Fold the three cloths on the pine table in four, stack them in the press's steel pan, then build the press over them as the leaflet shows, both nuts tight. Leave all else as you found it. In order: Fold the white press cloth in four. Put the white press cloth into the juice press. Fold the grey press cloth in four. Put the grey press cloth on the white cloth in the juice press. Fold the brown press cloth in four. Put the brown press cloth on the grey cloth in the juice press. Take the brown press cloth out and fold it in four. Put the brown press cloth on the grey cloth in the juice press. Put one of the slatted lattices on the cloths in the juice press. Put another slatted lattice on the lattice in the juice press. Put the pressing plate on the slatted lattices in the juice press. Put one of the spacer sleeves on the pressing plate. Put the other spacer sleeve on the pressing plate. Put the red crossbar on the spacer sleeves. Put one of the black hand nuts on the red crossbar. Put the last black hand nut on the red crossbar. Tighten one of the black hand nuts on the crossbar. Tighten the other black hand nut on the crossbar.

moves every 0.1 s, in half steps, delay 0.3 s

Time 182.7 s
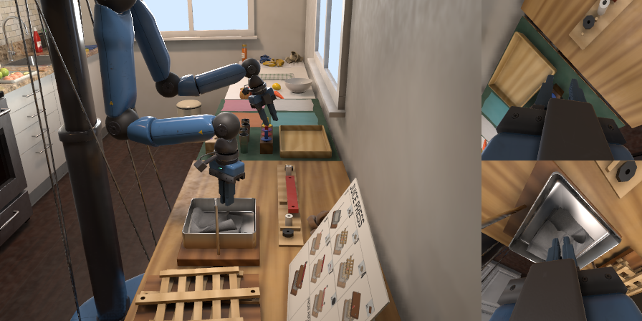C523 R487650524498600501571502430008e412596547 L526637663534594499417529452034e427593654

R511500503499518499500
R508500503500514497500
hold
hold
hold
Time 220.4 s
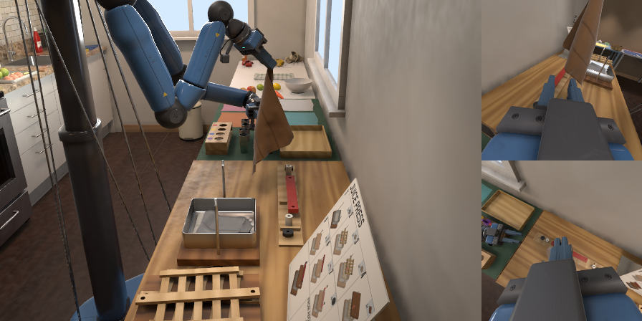C523 R523566592566571525552480417001e445591558 L521627641528509404404500472028e438588667

hold
hold
hold
hold
hold
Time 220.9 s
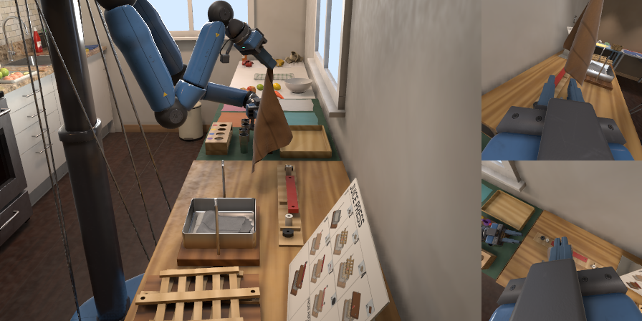C523 R523566592566571525552480417001e445591558 L521627641528509404404500472028e438588667

hold
hold
hold
hold
hold
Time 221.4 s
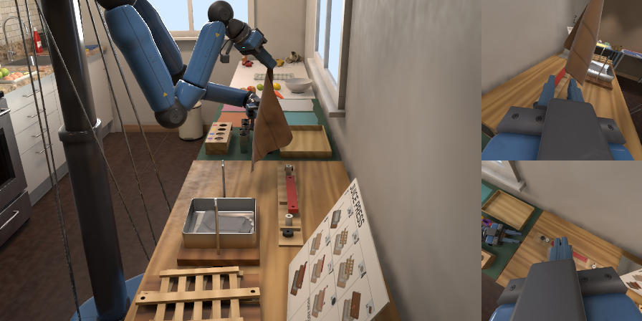C523 R523566592566571525552480417001e445591558 L521627641528509404404500472028e438588667

hold
hold
hold
hold
hold
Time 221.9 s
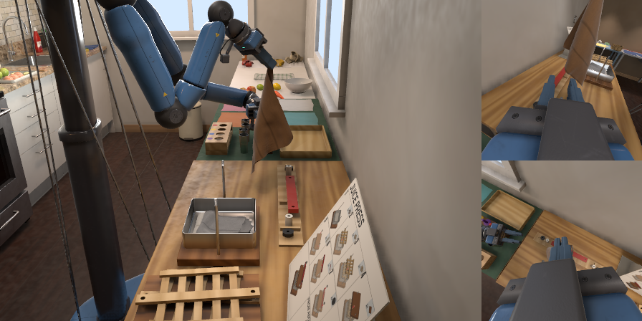C523 R523566592566571525552480417001e445591558 L521627641528509404404500472028e438588667

hold
hold
hold
hold
hold
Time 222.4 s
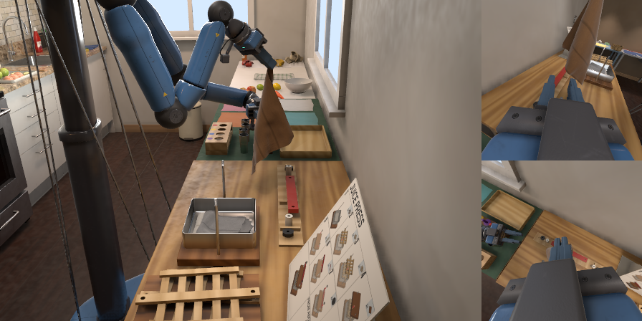C523 R523566592566571525552480417001e445591558 L521627641528509404404500472028e438588667

hold
hold
hold
hold
hold
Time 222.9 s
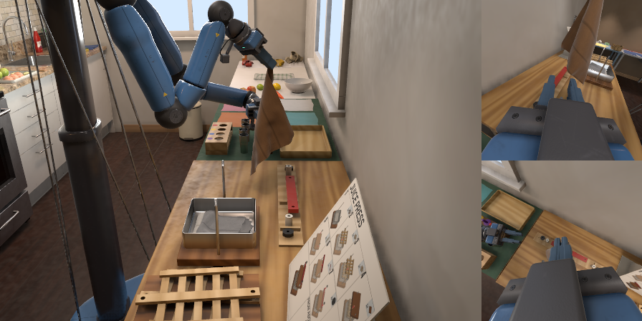C523 R523566592566571525552480417001e445591558 L521627641528509404404500472028e438588667

hold
hold
hold
hold
hold
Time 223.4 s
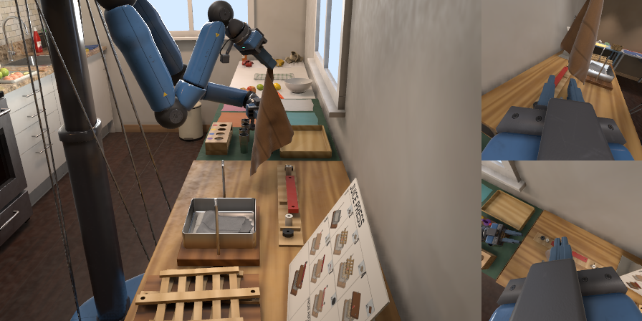C523 R523566592566571525552480417001e445591558 L521627641528509404404500472028e438588667

hold
hold
hold
hold
hold
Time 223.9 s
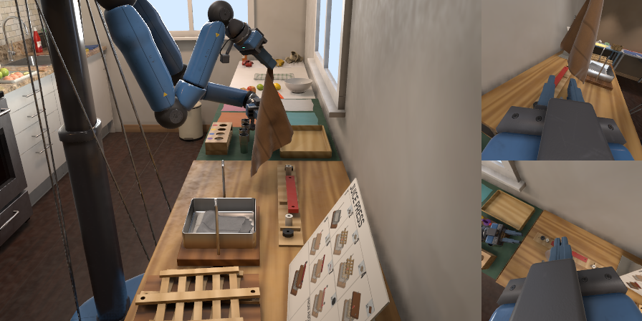C523 R523566592566571525552480417001e445591558 L521627641528509404404500472028e438588667

hold
L510490485503502500500
L520482466506504500500
L531478451507506502500
L536476443507508502500
L536476437508508503500
